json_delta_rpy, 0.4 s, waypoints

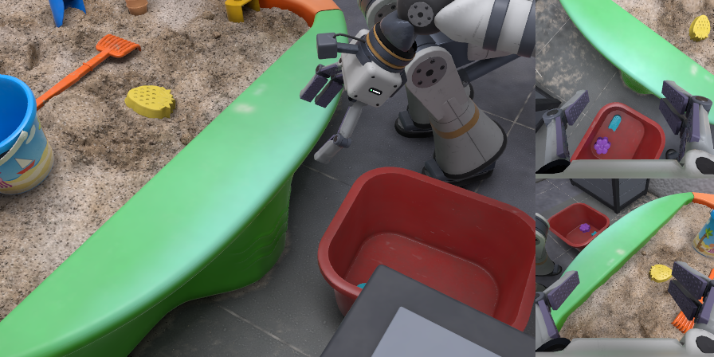R 485 -153 489, 4 75 -66, 100 -4 1, 120. L 425 335 442, 46 -17 -87, -17 -98 10, 100. Camera 655 990 1050, -16 -67 -72, -98 22 1

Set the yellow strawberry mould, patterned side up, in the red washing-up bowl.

{"right": {"position": {"x": 0.0, "y": -0.1, "z": -0.1}, "rotation": {"roll": 0.1, "pitch": 0.0, "yaw": 0.0}}, "left": {"position": {"x": 69.6, "y": -118.5, "z": -49.4}, "rotation": {"roll": -0.2, "pitch": 4.6, "yaw": -8.0}}}
